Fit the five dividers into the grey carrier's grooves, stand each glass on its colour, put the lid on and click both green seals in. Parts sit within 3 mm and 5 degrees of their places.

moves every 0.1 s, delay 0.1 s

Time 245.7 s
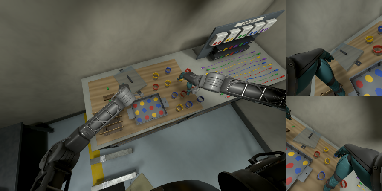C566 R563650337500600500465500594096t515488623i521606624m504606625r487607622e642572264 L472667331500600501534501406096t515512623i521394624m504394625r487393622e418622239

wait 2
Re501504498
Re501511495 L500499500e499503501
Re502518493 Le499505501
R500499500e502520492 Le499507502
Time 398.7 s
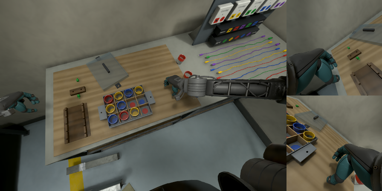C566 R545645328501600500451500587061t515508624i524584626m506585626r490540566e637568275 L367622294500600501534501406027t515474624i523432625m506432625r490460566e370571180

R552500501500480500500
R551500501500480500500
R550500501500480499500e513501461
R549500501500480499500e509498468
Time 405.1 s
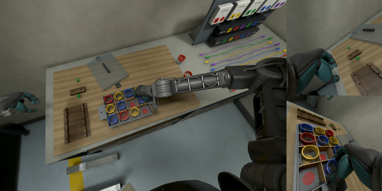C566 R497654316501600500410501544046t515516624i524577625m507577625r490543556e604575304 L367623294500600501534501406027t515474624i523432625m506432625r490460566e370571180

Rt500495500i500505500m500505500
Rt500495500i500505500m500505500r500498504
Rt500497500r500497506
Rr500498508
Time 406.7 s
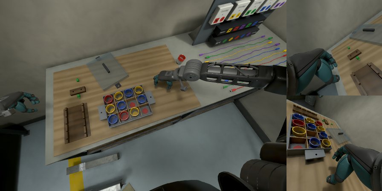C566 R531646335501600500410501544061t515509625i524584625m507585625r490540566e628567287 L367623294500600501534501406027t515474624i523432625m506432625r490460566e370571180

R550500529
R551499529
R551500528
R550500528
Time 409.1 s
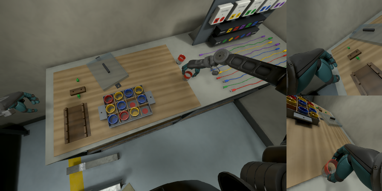C566 R577656363500600500410500544047t515514625i524577625m507576626r490540566e632571281 L367623294500600501534501406027t515474624i523432625m506432625r490460566e370571180

Rt501516497i499494499m499495498
Rt501514498r500500497
Rt500514498i499492499m500492499r500500497
Rr500500497
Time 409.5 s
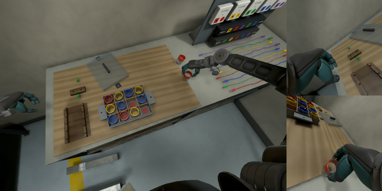C566 R577656363501600500410501544044t516517624i524576625m506577625r490540562e632571281 L367623294500600501534501406027t515474624i523432625m506432625r490460566e370571180

R500493500r500500497
R500482500
R500467500r500501497
R499454500
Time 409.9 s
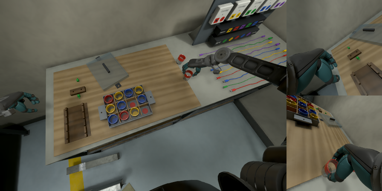C566 R577652363501600500410501544044t515517624i524576625m506576625r490540559e633570280 L367623294500600501534501406027t515474624i523432625m506432625r490460566e370571180

R490452495
R475461487r500501499
R461477479
R453490475
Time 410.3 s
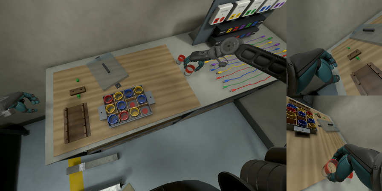C566 R571635359501600500410501544044t515517624i524576625m506576625r490542557e636568276 L367623294500600501534501406027t515474624i523432625m506432625r490460566e370571180

R451498474r500501499e497496505 Le499500500
R450500473e494495509
R450499474500500501500
R449500473
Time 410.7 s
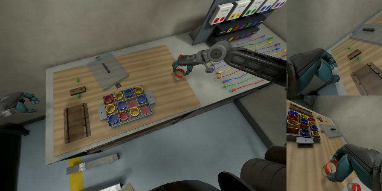C566 R552634349501600500410501544044t515517624i524576625m506576625r490543556e635566277 L367623294500600501534501406027t515474624i523432625m506432625r490460566e370571180

R449501473
R449500473
R450500473
R450499473e477493524
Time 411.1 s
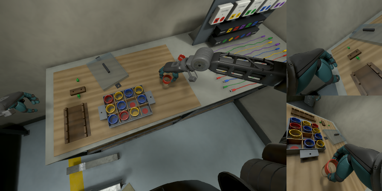C566 R529634337501600500410500544044t515517624i524576625m506576625r490543556e628565286 L367623294500600501534501406027t515474624i523432625m506432625r490460566e370571180

R449500473
R449499473
R450500472
R450500472
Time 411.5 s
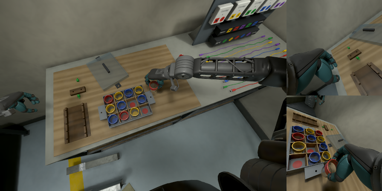C566 R509634326501600500410500544044t515517624i524576625m506576625r490543556e617564297 L367623294500600501534501406027t515474624i523432625m506432625r490460566e370571180

R450500473e460499526
R449500473500500501500e455498525
R453501475e458502521
R460504478e462507517
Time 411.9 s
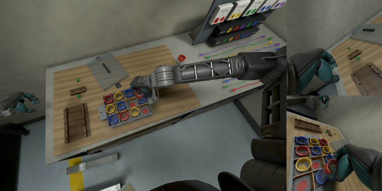C566 R492634316500600500410500544044t515517624i524576625m506576625r490543556e604563304 L367623294500600501534501406027t515474624i523432625m506432625r490460566e370571180

R472510484e471508511 Le501503500
R483515491
R494518497
hold
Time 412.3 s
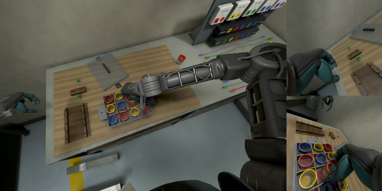C566 R482639311500600500410500544044t515517624i524576625m506576625r490543556e592566309 L367623294500600500534500406027t515474624i523432625m506432625r490460566e370572180

hold
hold
R500500500
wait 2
R500510499501500499500
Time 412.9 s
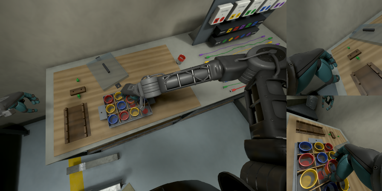C566 R481640311500600500410500544044t515517624i524576625m506576625r490543556e591568310 L367623294500600501534501406027t515474624i523432625m506432625r490460566e370572180

R500521499502500499500
R500530499
R500530500
R501525500
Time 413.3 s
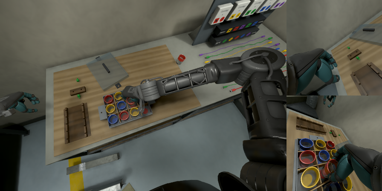C566 R481649310501600502410500544044t515517624i524576625m506576625r490543556e589574310 L367623294500600501534501406027t515474624i523432625m506432625r490460566e370572180

R501517500t499511499i500495500m500494499e497507500
R500509500t500504500i500498500m500498500
Rt500499500i500501500m500501500
Rt501497500i500503500m500503500
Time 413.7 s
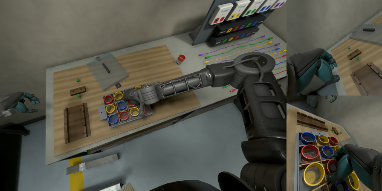C566 R482655310501600502410500544045t514516624i524576625m506577626r490543556e588576310 L367623294500600501534501406027t515474624i523432625m506432625r490460566e370572180

R500500500t500495500i500505500m500505500
Rt500495500i500506500m500505500r500498504
Rt500497500i500504500r500497506
Rr500498508
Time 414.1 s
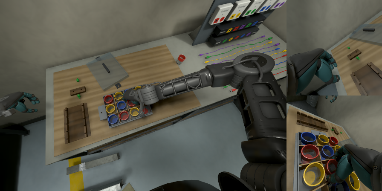C566 R482655310500600502410499544055t515511624i524581625m506581626r490542557e588576310 L367623294500600501534501406027t515474624i523432625m506432625r490460566e370572180

R501493501t500498500i500502500m500502500
R503482503r500500504
R511478511499504501500
R523485522498511501500
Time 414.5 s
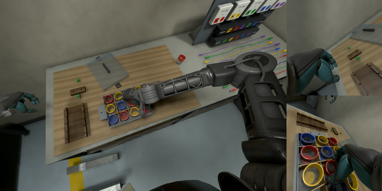C566 R482652311500600502410499544060t515509624i524584625m506584626r490540565e589574310 L367623294500600501534501406027t515474624i523432625m506432625r490460566e370572180

R534494533497517501500e531494490
R541499539496519502500e533496487 Le500498500
R544500542496520502500e533497485
R544500543496521502500e532499484
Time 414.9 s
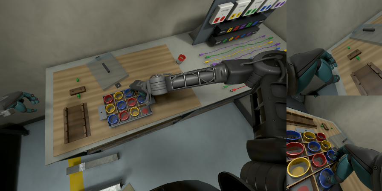C566 R496648324498600498422500563061t515509624i524585625m506584626r490540566e604571304 L367622294500600501534501406027t515474624i523432625m506432625r490460566e370571180

R544501543496521502500e527499485
R544500542496520502500e523498486
R544500543497520502500e520498487
R544500543497520502500e517500488
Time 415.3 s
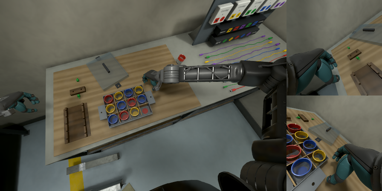C566 R513648341494600493443502582061t515509624i524585625m506584626r490540566e614570299 L367623294500600501534501406027t515474624i523432625m506432625r490460566e370572180

R544500543497520502500e514498490
R544500542496521502500
R544499542496521502500
R545499542496520502500
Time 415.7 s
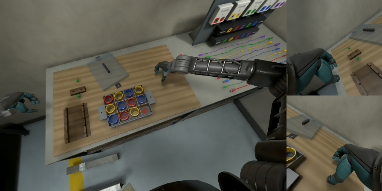C566 R528648356489599491465505593061t515509624i524585625m506584626r490540566e618570296 L367623294500600501534501406027t515474624i523432625m506432625r490460566e370572180

R544500542497520502500
R544500542497520502500e499498501
R543500542496520502500
R544499542496520502500
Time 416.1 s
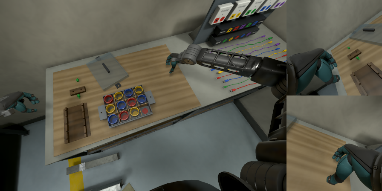C566 R545648373484598489492509599061t515509624i524585625m506584626r490540566e619570295 L367623294500600501534501406027t515474624i523432625m506432625r490460566e370572180

R544500542496521502500
R544500541497521501500
R543501541497520501500
R542500541497519502500e479503514
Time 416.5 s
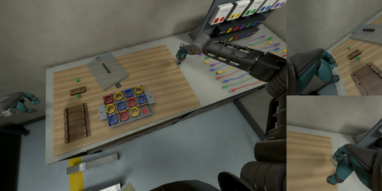C566 R563648389478597489520515597061t515509624i524585625m506584626r490540566e616571297 L367623294500600501534501406027t515474624i523432625m506432625r490460566e370572180

R535503533497516502500
R522506522499511501500
R511509509
R504506503
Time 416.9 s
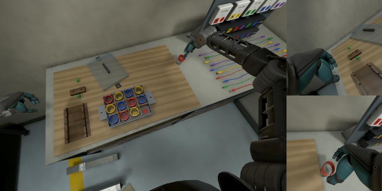C566 R576650403473596491541520589061t515509624i524585625m506584626r490540566e607574302 L367623294500600501534501406027t515474624i523432625m506432625r490460566e370572180

hold
hold
hold
hold
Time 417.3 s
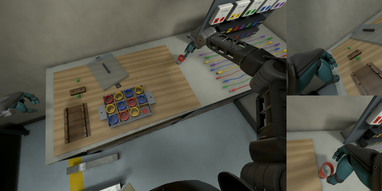C566 R577651404473596491541520589061t515509624i524585625m506584626r490540566e607574302 L367623294500600501534501406027t515474624i523432625m506432625r490460566e370572180

hold
R494507500500501498500t500501500i500499500m500499500
R489514499500501496500t500506500i499497500m500497499r500500499
R488518498t500505500i500495500m500495500r500501500
R493517499t500505500i500495500m500495500
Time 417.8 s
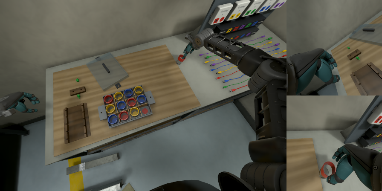C566 R574654403476597491542518589056t515512625i524583625m506582625r490540565e604576304 L367623294500600501534501406027t515474624i523432625m506432625r490460566e370572180

R497510500t500504500i500495500m500495500r500500501
R499504500t500504500i500495500m500495500
Rt500504500i500495500m500499500
Rt500502500i500499500m500499500
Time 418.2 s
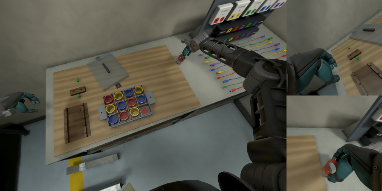C566 R573658403477597491542518589047t515515625i524577625m506577626r490540566e603577304 L367623294500600501534501406027t515474624i523432625m506432625r490460566e370572180

Rt501508499i499498500m500497499r500500498
Rt501514498i499495499m500493498r500500497
Rt501514498i499493499r500500497
Rt501515498i500491499m500491498r500500497
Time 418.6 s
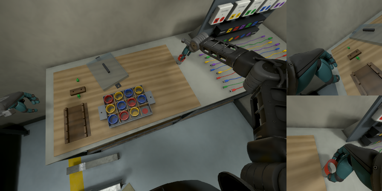C566 R573658403477597491542518589045t515517624i523577625m506577625r490540564e603577304 L367623294500600501534501406027t515474624i523432625m506432625r490460566e370572180

Rr500500497
R500493500r500500497
R500481500i499493499r500500497
R500465500
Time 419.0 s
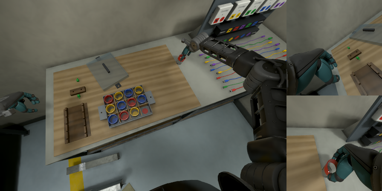C566 R573657403477597491542518589045t515516625i524576626m507576625r490540561e603577304 L367623294500600501534501406027t515474624i523432625m506432625r490460566e370572180

R500451500m499493499r500501497e511477497
R493450491
R484459477500500498500
R474476463500500497500r500501499
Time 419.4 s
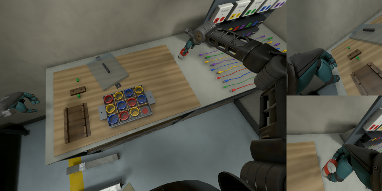C566 R572640402476597492542518589045t515516625i524576626m506576625r490541557e608569302 L367623294500600501534501406027t515474624i523432625m506432625r490460566e370572180

R469490455500500497500
R466498452500500497500
R466500452501500497500r500501499
R465500452501499497500e506496495
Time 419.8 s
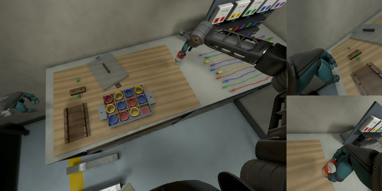C566 R560634383481598493543514589045t515516625i524576626m506576625r490542556e617565296 L367623294500600501534501406027t515474624i523432625m506432625r490460566e370572180

R466500452500499497500e502494498
R465500452500500497500
R465501452500500497500
R465500451501500497500
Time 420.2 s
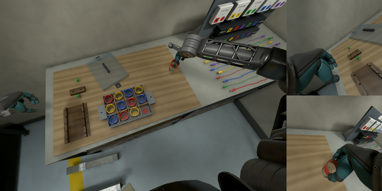C566 R546634364486599495544511589045t515516625i524576626m506576625r490543555e617563296 L367622294500600501534501406027t515474624i523432625m506432625r490460566e370572180

R466500451501499497500
R466500452500500497500
R465501452500500497500e477498515
R465500452500500497500e472495517
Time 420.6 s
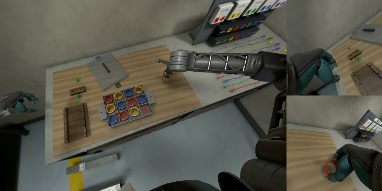C566 R535634347489599496544508590045t515516625i524576626m506576625r490543555e614564299 L367622294500600501534501406027t515474624i523432625m506432625r490460566e370572180

R466500451501499497500
R466501451501500496500
R466501451500500496500
R465499452500500497500e453502517
